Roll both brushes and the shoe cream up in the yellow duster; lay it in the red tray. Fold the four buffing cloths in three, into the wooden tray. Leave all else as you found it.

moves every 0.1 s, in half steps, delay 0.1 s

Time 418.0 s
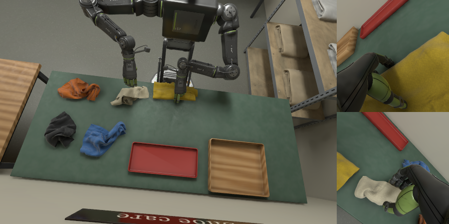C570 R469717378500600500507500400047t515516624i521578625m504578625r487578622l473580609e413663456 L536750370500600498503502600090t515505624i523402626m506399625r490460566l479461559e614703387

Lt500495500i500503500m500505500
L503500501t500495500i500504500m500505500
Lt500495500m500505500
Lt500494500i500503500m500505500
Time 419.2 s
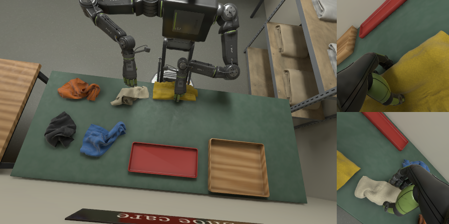C570 R469717378500600500507500400047t515516624i521578625m504578625r487578622l473580609e413663455 L536750371500600499503501600064t515495625i524415626m506416626r490460566l479461559e614703387

Lt500495500i500504500m500505500
Li500504500m500506500
Li500505500m500506500
Lt500494500i500505500m500506499
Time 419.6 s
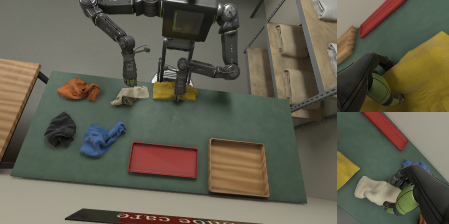C570 R469717378500600500507500400047t515516624i521578625m504578625r487578622l473580609e413663455 L536750370500600499503501600060t515495624i524419626m506420626r490460566l479461559e614703387

Lt500499500i500505500m500506499
Li500505500m500506499
L502498503i500506499
L502496503i500506499m500506499
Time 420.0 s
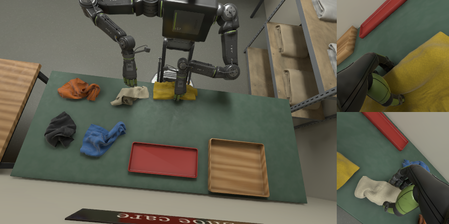C570 R469717377500600500507500400047t515516624i521578625m504578625r487578622l473580609e413663455 L536750370500600498503502600059t514497624i524423626m506424626r490460566l479461559e614703387

L501494502i500506500m500506500
Lt501497500
L501494502i499505500m500506500
L501494502i499507500m500507499
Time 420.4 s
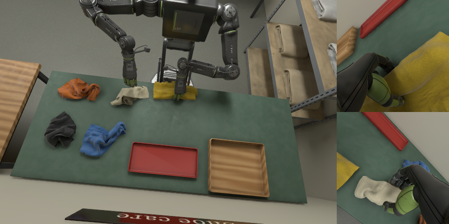C570 R469717378500600500507500400047t515516624i521578625m504578625r487578622l473580609e413663456 L536750370500600498503502600058t515499624i524425626m506426626r490460566l479461559e614703387

L503494501i499508499m500508498
L503492501t500497500m500503498
L501492502t500490501i499506499m500506498r500500499
L501492502t500481500i499509498m500509497r500500497l500499498
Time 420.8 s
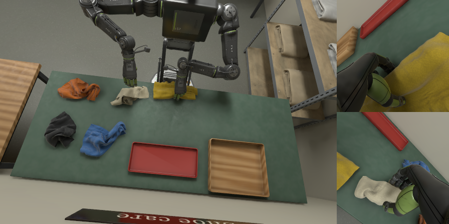C570 R469717378500600500507500400047t515516624i521578625m504578625r487578622l473580609e413663456 L536749370500600498503502600058t515500624i524427626m507428626r490460566l479461559e613702387

L501490502t501473499i499513497m499513496l501500497
L503488501t501472499r500500497l501500497
L503488501r500500497l501499498
L503488501l501500498
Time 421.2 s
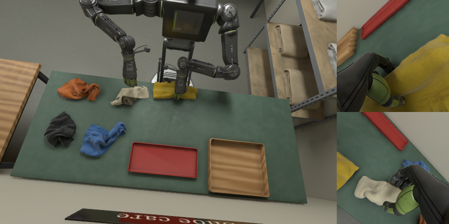C570 R469717378500600500507500400047t515516624i521578625m504578625r487578622l473580609e413663456 L536747370500600498503502600057t514499624i524428626m506428626r491460563l479461557e614702386

L501486502i498513497r500500497l500500498
L501484502l500500498
L504488502t501480498i499509498m500510497r499500497l500500498
L503490501t501481497i499509498m500511497l500499498
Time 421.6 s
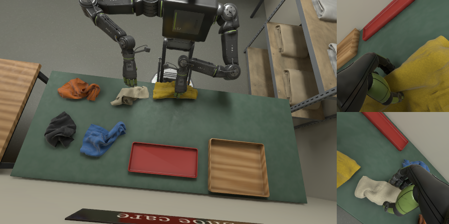C570 R469717378500600500507500400047t515516624i521578625m504578625r487578622l473580609e413663456 L536744370500600498503502600033t515485624i523437624m506436624r491460560l479460554e613700386

L502488499t501485497i499510498m500510498r500499498
Lt501487497i499510498m500509498r500499498l500499499
Lt501486497i499511498m500510498l500499499
Lt501485496i499512497m500511497r500499499l500499499
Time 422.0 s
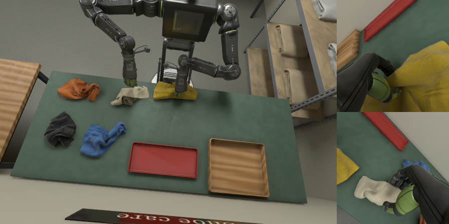C570 R469718377500600500507500400047t515516624i521578625m504578625r487578622l473580609e413663456 L536743370500600498503502600018t516476623i523442624m506443623r490459557l479459552e613700385

Lt501483496i499512497m499512497l500499499
Lt501481495i498513496m499513495r500499499
Lt501480495i498513496m499513495r499499499
Lt501478495i498513496m499514495r499499499
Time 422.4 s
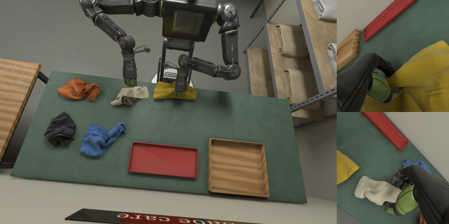C570 R469717378500600500507500400047t515516624i521578625m504578625r487578622l473580609e413663456 L536743370500600498503502600018t515477624i523444625m507445625r490458556l478458551e613700385

Li497514495m498514494
Lt502477494m498515493
Lt502475494i497514495m498515493r500499500
hold
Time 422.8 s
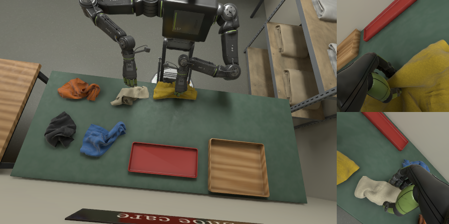C570 R469717378500600500507500400047t515516624i521578625m504578625r487578622l473580609e413663456 L536743370500600498503502600017t515479624i523446626m509446626r490458556l478458551e613700385

Li497514495
Lt502474493m499515493
Lt502473493i495514495m500515493
hold
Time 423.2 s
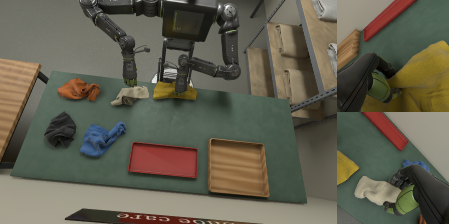C570 R469717378500600500507500400047t515516624i521578625m504578625r487578622l473580609e413663456 L536743370500600498503502600017t515479625i525447626m507447627r490457556l478458551e613700385

Lt502472493i496515494m497516492
hold
Lt502471493
hold
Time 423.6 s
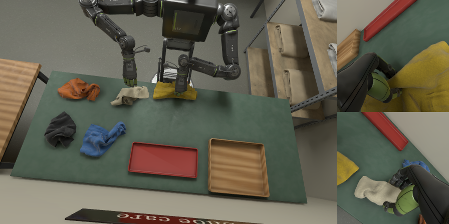C570 R469717378500600500507500400047t515516624i521578625m504578625r487578622l473580609e413663456 L536742370500600498503502600017t514480625i526449626m507448627r490457556l478458551e613700385

Lm497516492
Lt503469492
hold
hold
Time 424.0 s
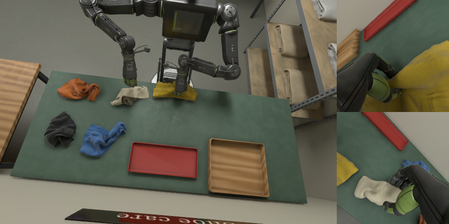C570 R469717378500600500507500400047t515516624i521578625m504578625r487578622l473580609e413663456 L536743370500600498503502600017t514480625i526450626m509448628r490457556l478458551e613700385

hold
hold
L502492496
L502486489
L500482483
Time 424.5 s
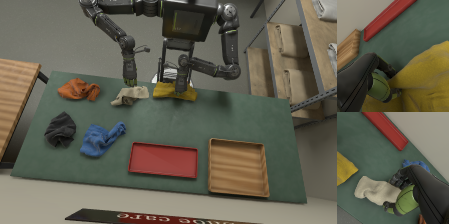C570 R469717378500600500507500400047t515516624i521578625m504578625r487578622l473580609e413663456 L536742369500600498503502600017t513480625i526450626m509448628r490457556l478458551e613699385

L500478478
L498478477
L500480478497500499500e499480491
L500480478497502499500
